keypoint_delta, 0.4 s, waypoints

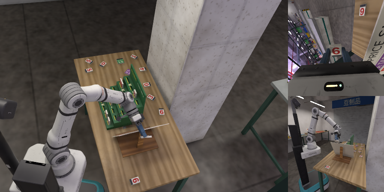R 138 1245 754, 51 53 -68, -12 82 55, 37. Base. Camera 1572, 9 77 64, 99 -11 0

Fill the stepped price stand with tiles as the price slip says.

R424510592557486555556430497 B500500500
